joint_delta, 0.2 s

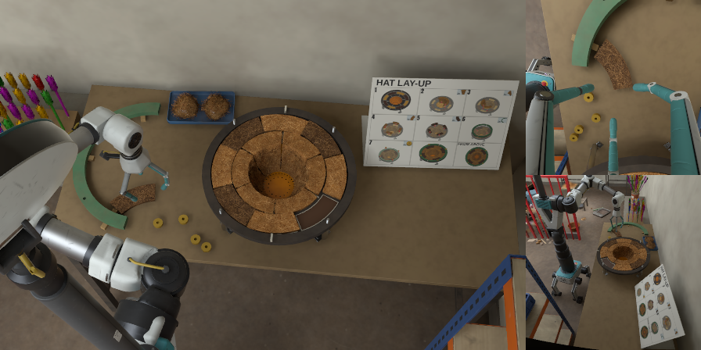R joints 107 -3 104 112 -98 -73 1, 289 -536 106, 0 0 -100, -30 -95 0, 86, tips 0 -49 199, 43 25 199, -43 25 199. Torso joints 310. Base. Camera -336 156 1748, 17 -44 -88, -95 -31 -2

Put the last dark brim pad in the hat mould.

R495495538462508525267499t500500500i500500500m500500500 B500500500
